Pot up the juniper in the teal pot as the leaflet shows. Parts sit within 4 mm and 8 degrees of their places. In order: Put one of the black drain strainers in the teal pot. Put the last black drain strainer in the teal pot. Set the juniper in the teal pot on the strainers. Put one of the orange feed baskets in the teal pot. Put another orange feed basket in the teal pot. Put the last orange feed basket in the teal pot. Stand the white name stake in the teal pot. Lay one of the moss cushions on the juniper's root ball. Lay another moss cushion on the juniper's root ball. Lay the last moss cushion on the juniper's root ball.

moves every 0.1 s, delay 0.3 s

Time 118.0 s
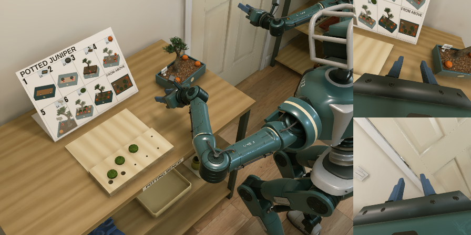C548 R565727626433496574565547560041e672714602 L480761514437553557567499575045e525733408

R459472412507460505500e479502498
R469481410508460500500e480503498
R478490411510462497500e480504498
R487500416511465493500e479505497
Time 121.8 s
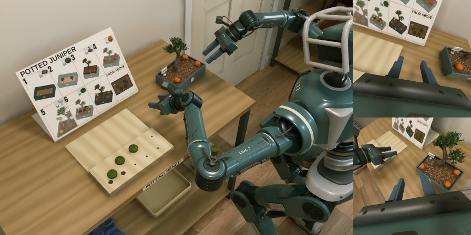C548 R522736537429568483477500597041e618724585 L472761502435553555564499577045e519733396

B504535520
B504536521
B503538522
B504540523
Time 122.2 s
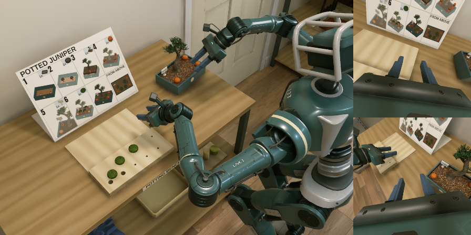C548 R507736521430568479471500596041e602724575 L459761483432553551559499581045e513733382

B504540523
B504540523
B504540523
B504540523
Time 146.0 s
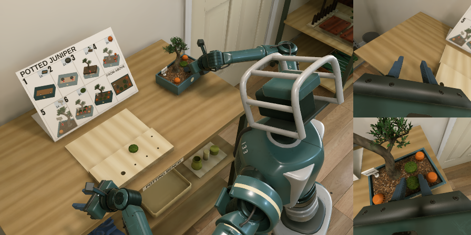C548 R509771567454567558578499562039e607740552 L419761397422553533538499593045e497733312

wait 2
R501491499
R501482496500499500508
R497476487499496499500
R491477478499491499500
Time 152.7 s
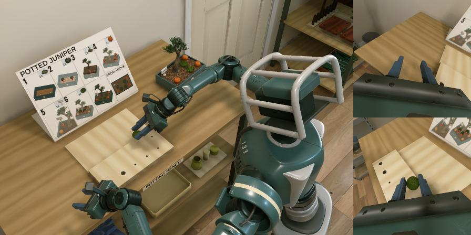C548 R460765472426564479472500596031e553743539 L419761397422553533538499593045e497733312

R527496552500513500500
R527496551500513499500e541495515
R527496551500514499500e540493512
R528496551501514500500e542494510
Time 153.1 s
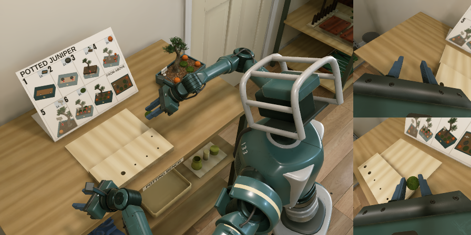C548 R471762493423564494491500600031e569742547 L419761397422553533538499593045e497733312

R528496551501514500500e540497507
R528495551500515500500e540495505
R529495551500516500500
R529497551500517500500
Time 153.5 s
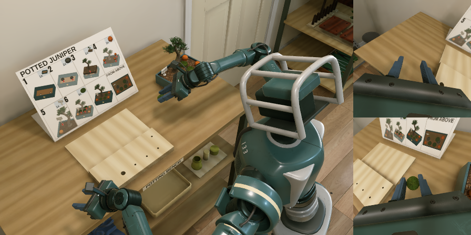C548 R484760517424564511514499599031e587740552 L419761397422553533538499593045e497733312

R528501551500517499500
R525507550500517499500
R522510547501517500500
R517511536501513500500
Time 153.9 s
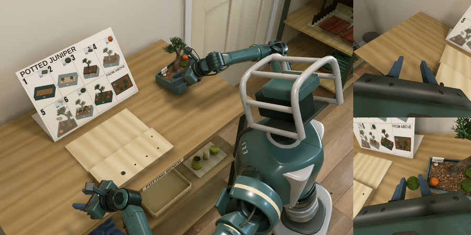C548 R494758536428564526534500594031e602739552 L419761397422553533538499593045e497733312

R511510524500509500500
R505506512
hold
hold
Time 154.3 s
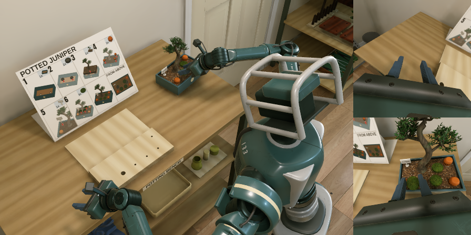C548 R503762554435564541553499585031e610740551 L419761397422553533538499593045e497733312

hold
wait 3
R496504503
R492508505
R493512505
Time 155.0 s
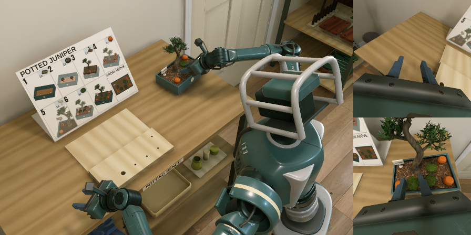C548 R503763555436564542555499584031e610740551 L419761397422553533538499593045e497733312

R496513502
R499513500
R500512500e502498500
R501508500e502497500
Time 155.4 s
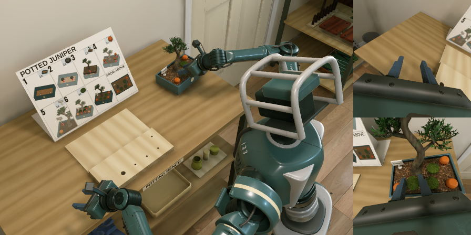C548 R501768557436564542555499584031e608741552 L419761397422553533538499593045e497733312

hold
hold
hold
hold
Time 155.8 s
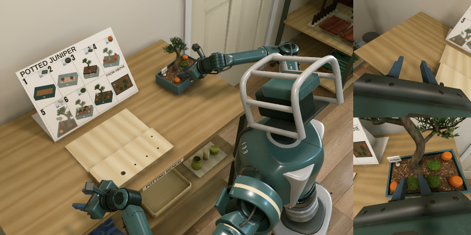C548 R501771557436564543555500584031e609741552 L419761397422553533538499593045e497733312

R499500500501500500506
hold
R500500500500500500500
hold
hold
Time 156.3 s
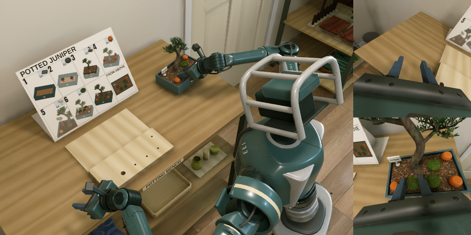C548 R501771557436564543555499584037e608741552 L419761397422553533538499593045e497733312

hold
R501492499
R503484498
R505476497500501500500
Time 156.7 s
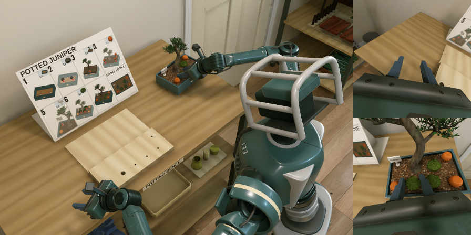C548 R501771557436564543555499584037e609741552 L419761397422553533538499593045e497733312

R507473496499501500532
R511466493500501500500
R514462492500501500500
R516460490
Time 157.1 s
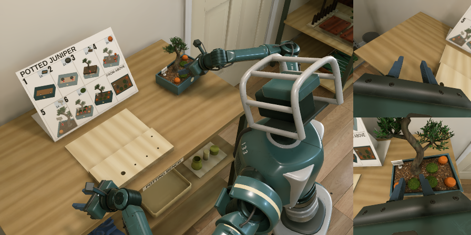C548 R503762556436564543556499583043e609739552 L419761397422553533538499593045e497733312

R515463490
R512471491500499500500
R507480493
R504490497500499500500
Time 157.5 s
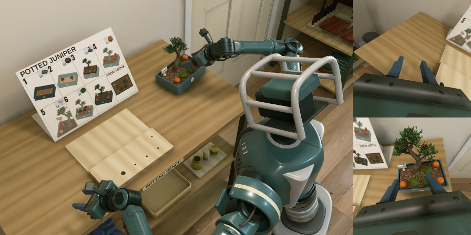C548 R509746552437564544556499583069e611736551 L419761397422553533538499593045e497733312

hold
hold
hold
hold
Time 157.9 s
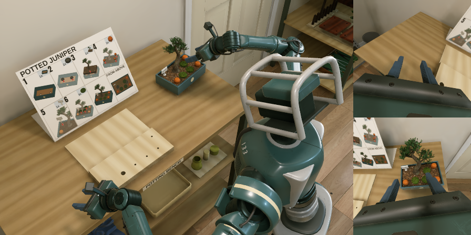C548 R511741550436564543555499583069e611734551 L419761397422553533538499593045e497733312

hold
hold
hold
hold
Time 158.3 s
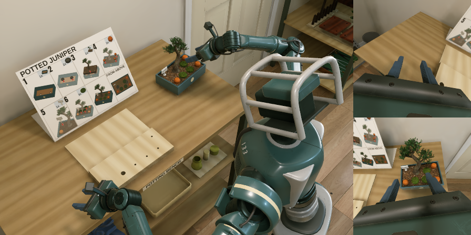C548 R511741550436564543555499583069e611734551 L419761397422553533538499593045e497733312

hold
hold
hold
hold
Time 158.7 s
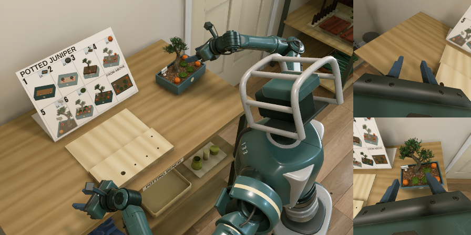C548 R511741550436564543555499583069e611734551 L419761397422553533538499593045e497733312

done
